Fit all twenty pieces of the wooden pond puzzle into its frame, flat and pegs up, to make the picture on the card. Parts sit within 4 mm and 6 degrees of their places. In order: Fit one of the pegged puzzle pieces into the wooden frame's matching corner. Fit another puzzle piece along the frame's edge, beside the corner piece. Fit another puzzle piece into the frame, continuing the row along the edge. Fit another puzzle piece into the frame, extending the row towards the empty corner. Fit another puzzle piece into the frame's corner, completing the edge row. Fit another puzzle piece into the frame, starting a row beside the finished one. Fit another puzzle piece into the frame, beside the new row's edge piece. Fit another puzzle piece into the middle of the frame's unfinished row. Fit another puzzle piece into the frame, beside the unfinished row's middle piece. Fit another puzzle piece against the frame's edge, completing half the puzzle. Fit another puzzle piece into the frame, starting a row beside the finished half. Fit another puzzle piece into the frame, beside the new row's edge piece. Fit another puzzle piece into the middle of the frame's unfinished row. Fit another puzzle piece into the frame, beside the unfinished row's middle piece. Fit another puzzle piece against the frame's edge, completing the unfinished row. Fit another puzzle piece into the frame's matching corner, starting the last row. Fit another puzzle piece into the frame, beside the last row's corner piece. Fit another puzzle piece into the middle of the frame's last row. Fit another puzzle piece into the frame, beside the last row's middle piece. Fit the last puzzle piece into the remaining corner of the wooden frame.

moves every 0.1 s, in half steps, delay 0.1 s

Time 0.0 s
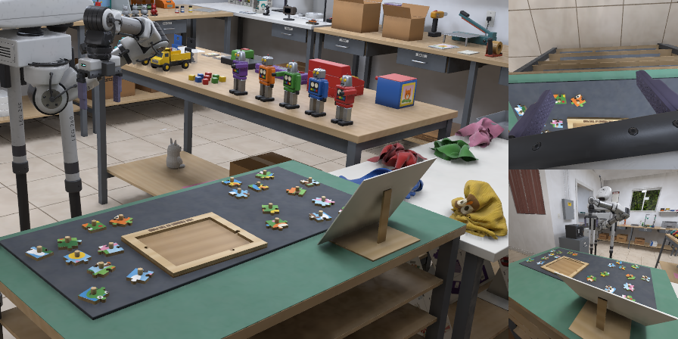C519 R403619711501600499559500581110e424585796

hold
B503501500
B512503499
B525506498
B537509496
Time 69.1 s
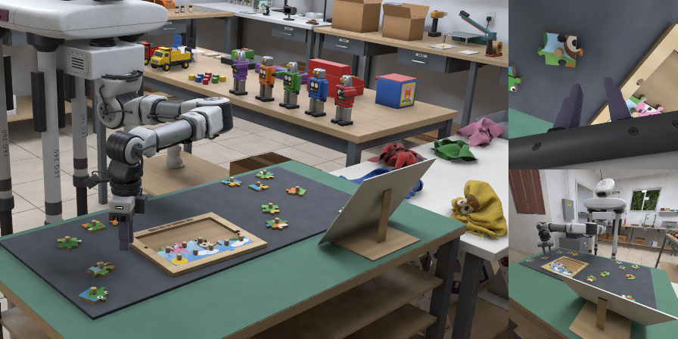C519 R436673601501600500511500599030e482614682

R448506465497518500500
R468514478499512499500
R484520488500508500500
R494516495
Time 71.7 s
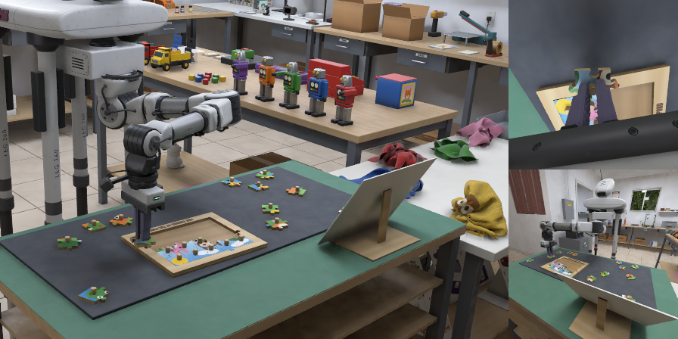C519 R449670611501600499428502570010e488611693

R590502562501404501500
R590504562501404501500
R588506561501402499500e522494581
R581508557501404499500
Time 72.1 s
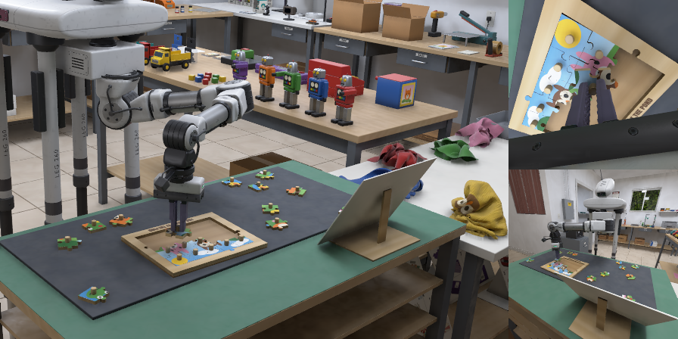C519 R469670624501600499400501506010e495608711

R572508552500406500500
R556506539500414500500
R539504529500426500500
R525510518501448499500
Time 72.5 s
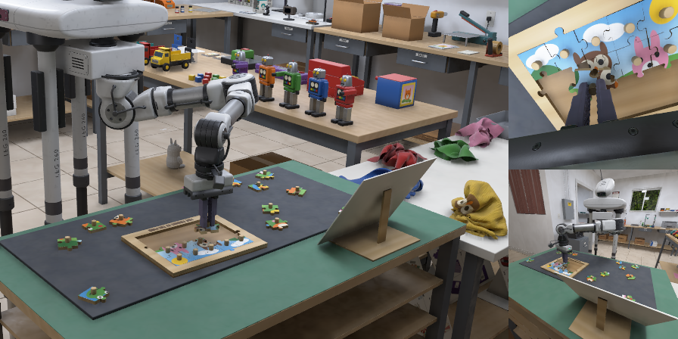C519 R485672636501600499423500436010e498606726

R514518511501470499500
R506526503500488500500
R501528499
R499520499
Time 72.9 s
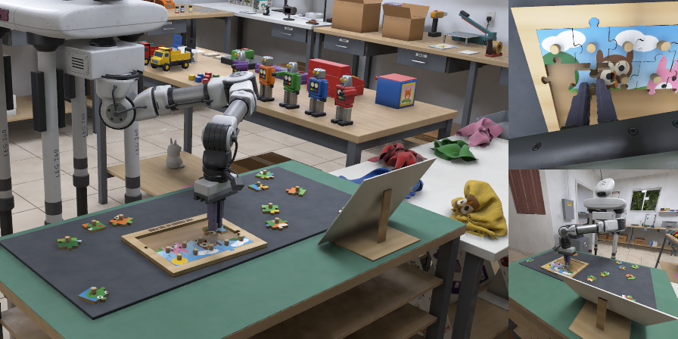C519 R488675638501600500437501422010e498606728

hold
hold
hold
R501502501
R501506501
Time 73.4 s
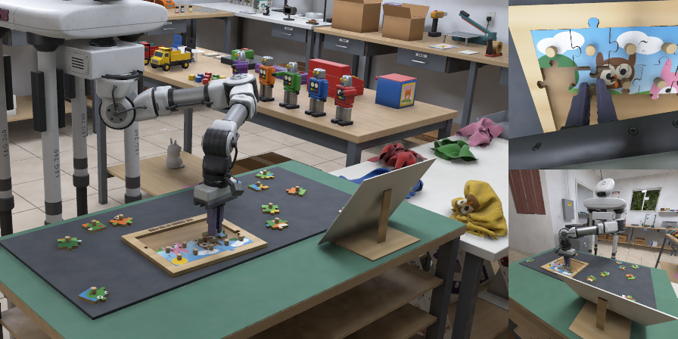C519 R487678638501600500437500422010e498608727

R501508501
R501510499
hold
R500502500
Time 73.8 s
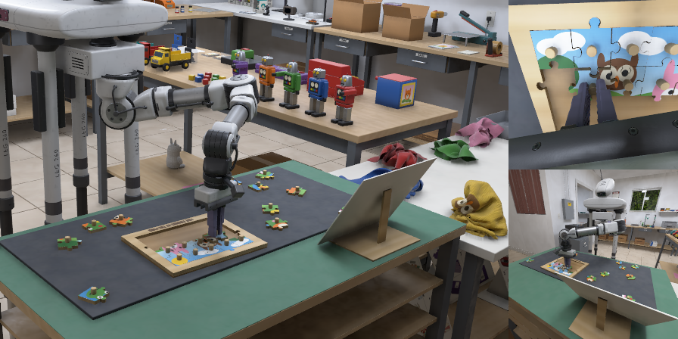C519 R488679638501600500437500422010e499608727

hold
hold
R500506500
R500510503500500500511
R499508501
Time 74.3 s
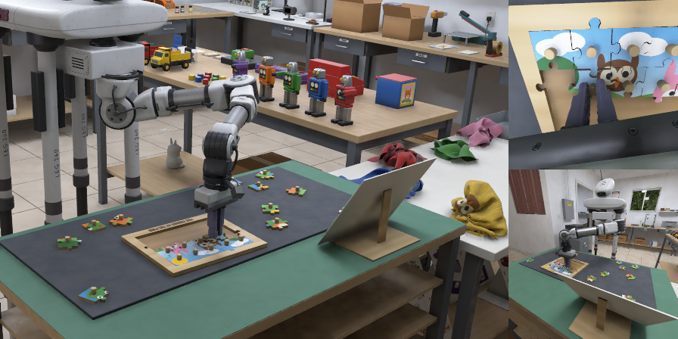C519 R488680638501600499437500422010e499609727

hold
R500502500
hold
hold
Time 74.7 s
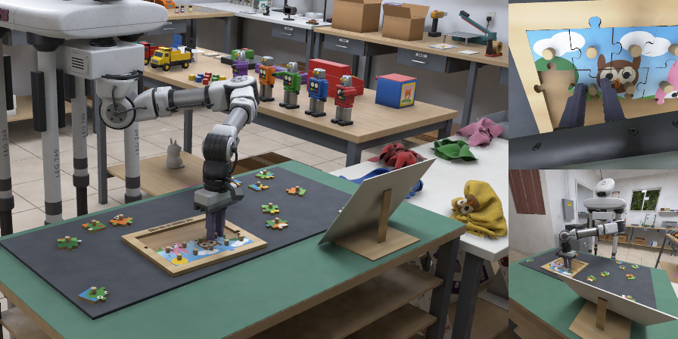C519 R488681638501600499437500422021e499609727

R500496500500500500509
R500480500
R497464500
R480462498
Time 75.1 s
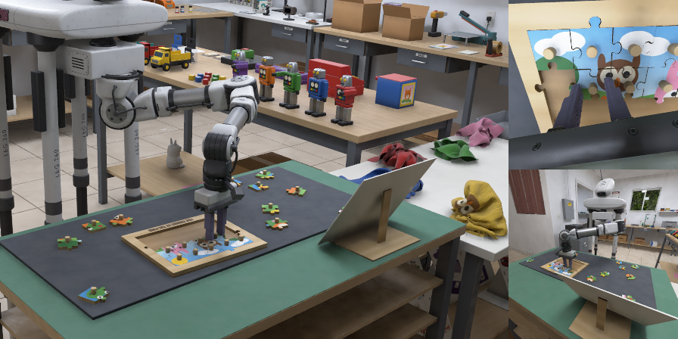C519 R488679638501600499437500422030e499608728

R459468494
R433480489
R410488487
R391492485
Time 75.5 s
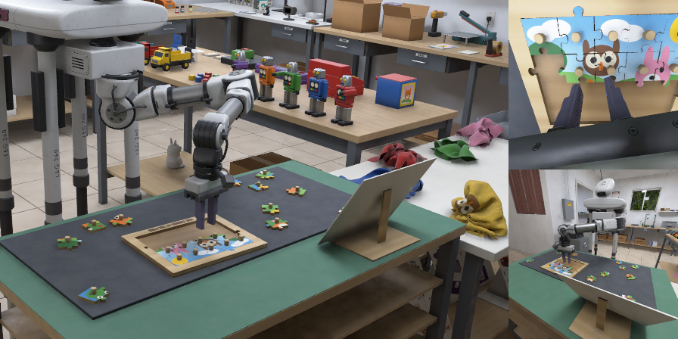C519 R479673637501600499437500422030e497604725

R376492483
R371494483e481488433
R371496483500498500500e477492426
R372500481e471494417
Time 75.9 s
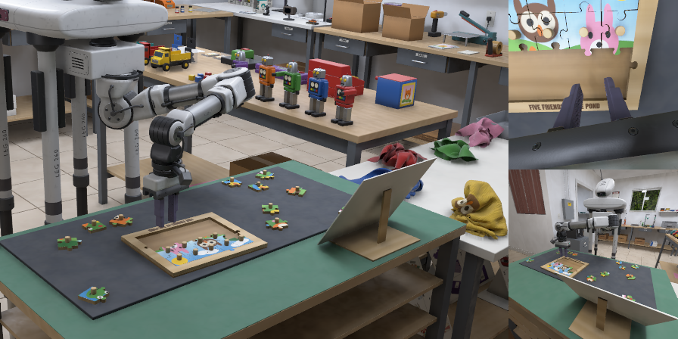C519 R454671633501600499437500422030e494601714

R372502481
R372504481
R375506481
R383508484
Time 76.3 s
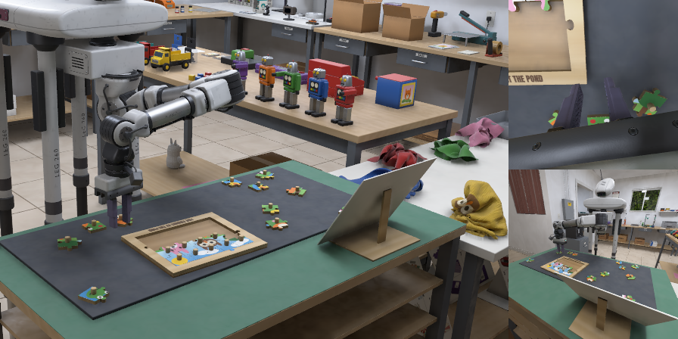C519 R423672629501600499438500422030e484599691

R396508485500500500500
R418506488
R440506490
R464514494
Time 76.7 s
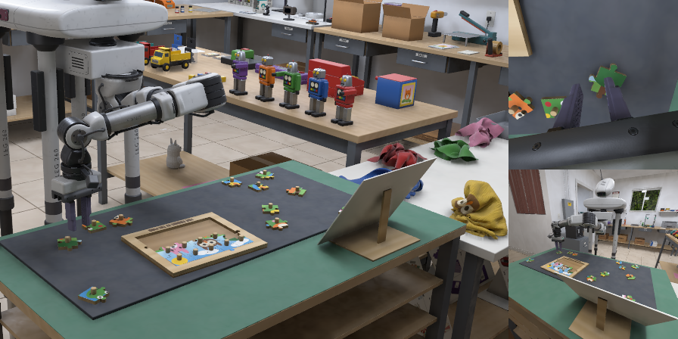C519 R403673626502600499438500422030e473599677

R482522499
R493516499
R497506500
hold
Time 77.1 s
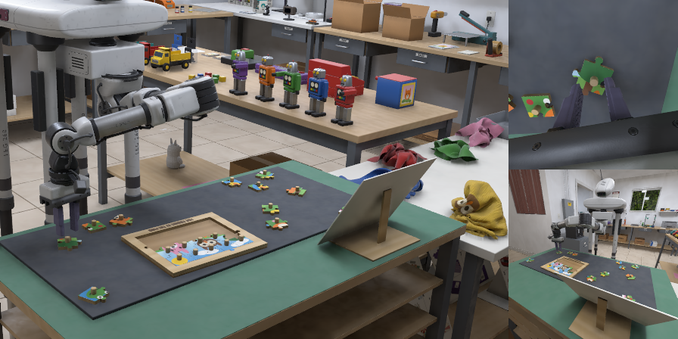C519 R399676625501600499438500422030e472600675

hold
R501518499500500500495
R501534499500500500489
R500532500
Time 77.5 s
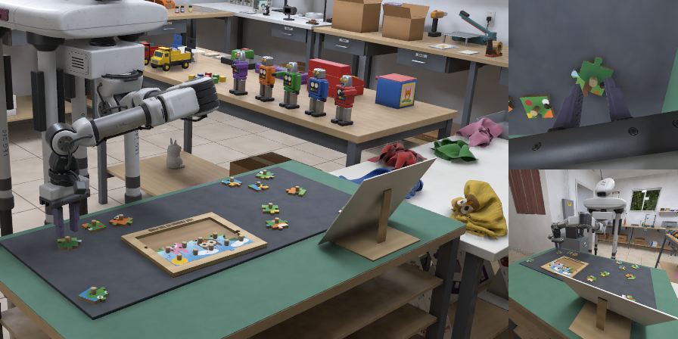C519 R399679625501600499438500422030e472602675

R500516500500500500470
R500506500
hold
hold
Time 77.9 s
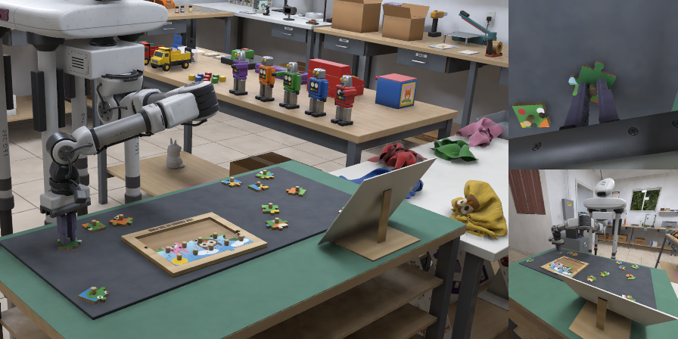C519 R399682625501600499438500422011e472603674

R500496500
R500480500
R503462500
R519454504500498500500
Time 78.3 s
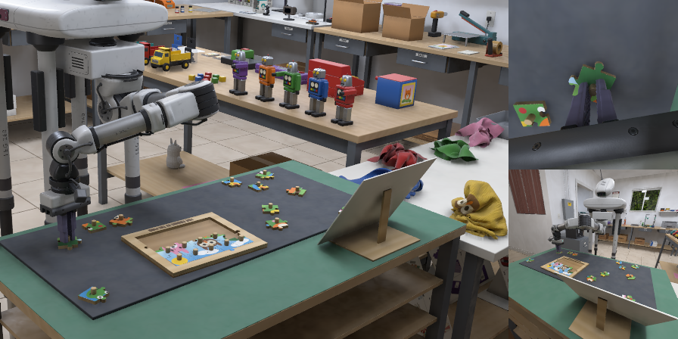C519 R399681625501600499438500422010e472602674

R538456509500494500500
R564468514501490501500e540490551
R587480519501488499500e551500565
R605490522500488500500e555496582
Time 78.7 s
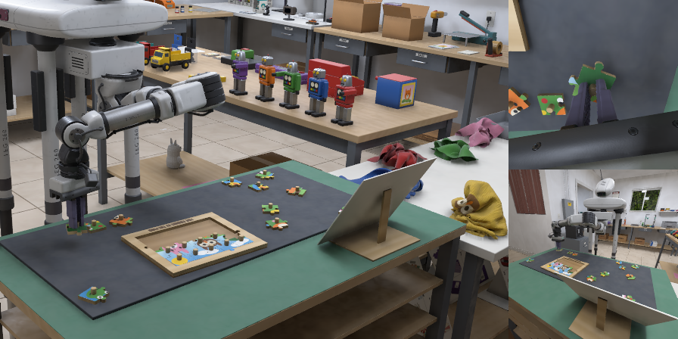C519 R407672627501600499441500419010e477598682

R617492525500488500500e554496592
R622492525500488500500
R622496525500488500500
R622498525500488500500
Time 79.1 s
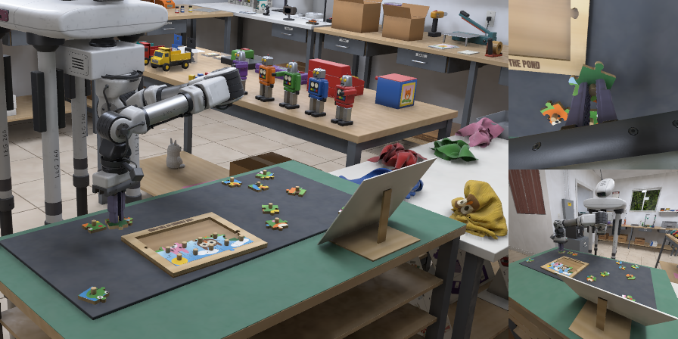C519 R431670632501600499449499414010e488598701

R622500525501488499500
R622502525501488499500
R622504525500488500500
R621506526500488500500
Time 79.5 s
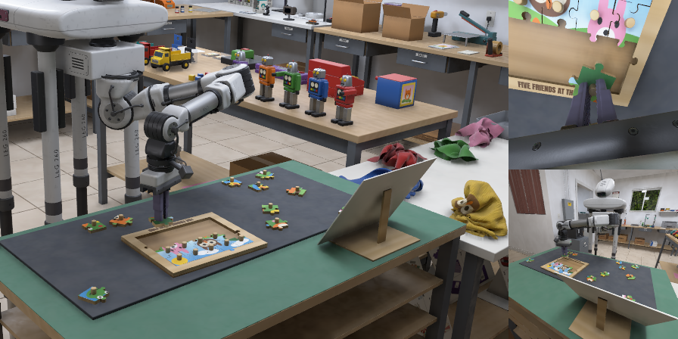C519 R457670637501600499456500410010e495599719

R620506525500488500500
R611506522499488499500
R600508520499488499500
R577506515500490500500
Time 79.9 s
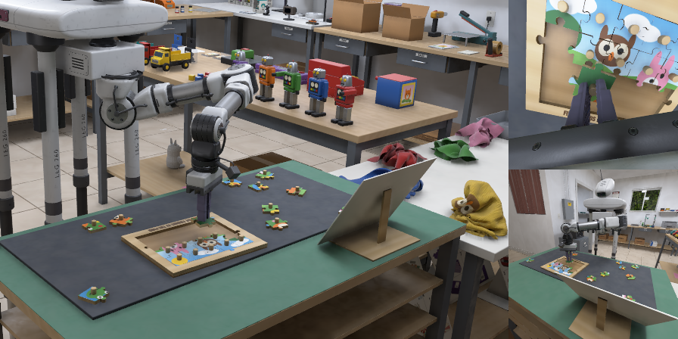C519 R483671643501600499465499406010e497602732

R556506511500490500500
R534510507
R519516504501496499500
R507524501
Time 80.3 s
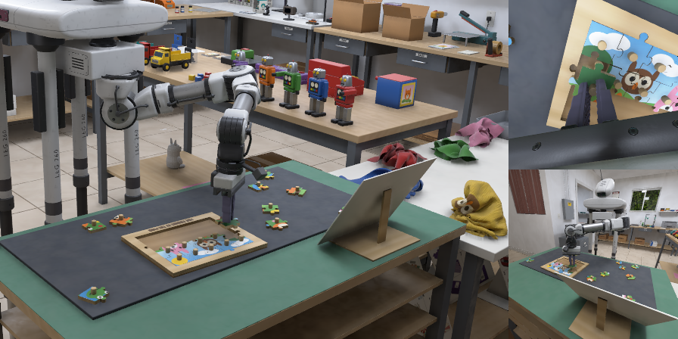C519 R496673646501600499471499404010e498604736

R501528499
R499520499
hold
hold
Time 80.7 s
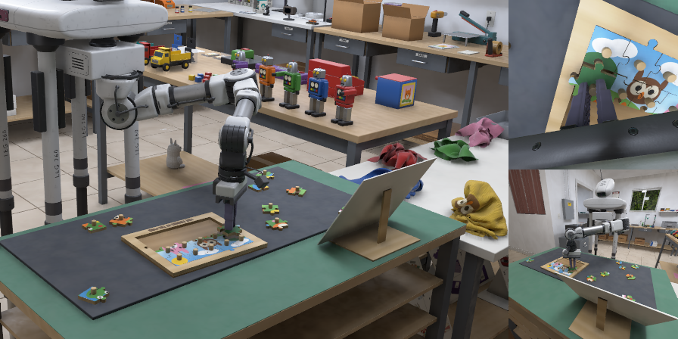C519 R497677646501600500472500404010e498606735

hold
R501504501
R501510501
R500512500
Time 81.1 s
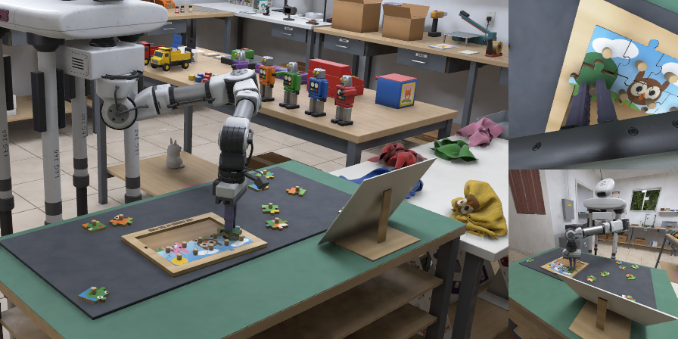C519 R497678646501600500472500404010e498606735

R500510500
hold
hold
R500500500
